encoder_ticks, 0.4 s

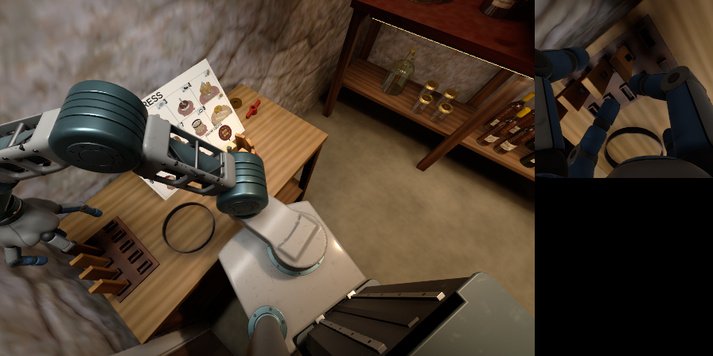R joints -23 -43 30 82 -11 63 138, 372 502 171, -4 11 -99, 45 -89 -12, 128, tips 0 -60 157, 20 0 158, 0 87 157, -20 0 157. Torso joints 586. Base. Camera -5 130 739, 40 -25 -88, -52 -85 0
1790,1560,2394,2978,1926,2759,3623,128,0,-60,157,20,0,158,0,87,157,-20,0,157,586,0,0,2048

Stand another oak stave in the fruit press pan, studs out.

1749,1594,2436,2938,1934,2755,3720,128,0,-59,157,20,0,157,0,87,157,-20,0,158,586,0,0,2048
